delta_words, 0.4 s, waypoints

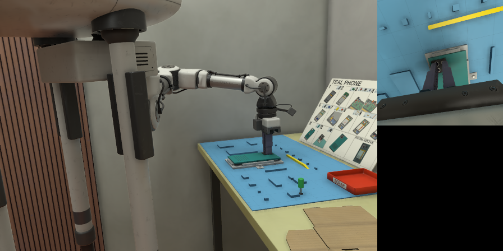R 259 312 1007, 1 100 1, 16 0 -99, 11. Base. Camera 346, -1 20 98, 100 6 0

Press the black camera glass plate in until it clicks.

R left 1 down 2 away 1 tipleft 1
